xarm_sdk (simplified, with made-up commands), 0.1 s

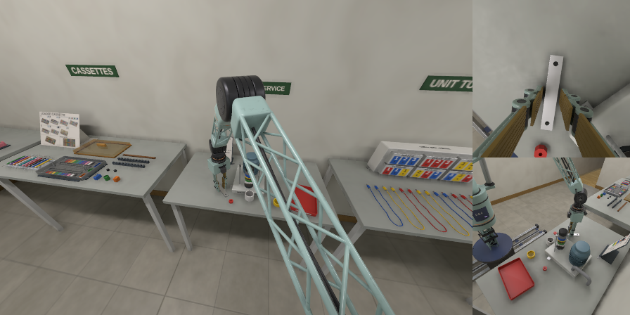R 818 456 28, 0 0 -100, 70 -72 0, 36. Camera 67 224 834, 80 13 -58, 16 -99 0
arm.set_servo_cartesian([817.6, 456.4, 28.2, 180.0, 0.2, 44.3])
arm.set_gripper_position(176)

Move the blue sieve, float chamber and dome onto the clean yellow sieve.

arm.set_servo_cartesian([822.4, 453.1, 59.2, 180.0, 0.1, 44.3])
arm.set_gripper_position(220)
